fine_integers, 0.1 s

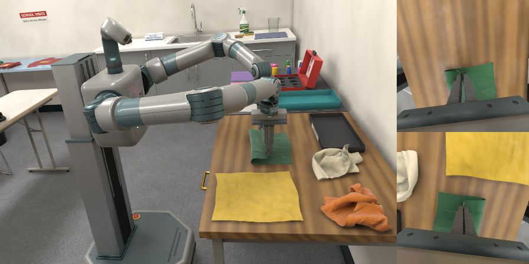R 667 -102 865, 0 -1 -100, -100 0 0, 2. L 649 110 871, 0 0 -100, 100 0 0, 8. Base. Camera 604 -1266 1497, -16 89 -42, 99 14 -9
66743,-10211,86502,22159,-22187,19,221,64892,11022,87132,-22202,-22224,7,758,0,0,0

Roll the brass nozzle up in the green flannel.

67489,-10209,85699,22163,-22207,57,131,65917,10982,86428,-22227,-22236,-37,778,-15,20,4
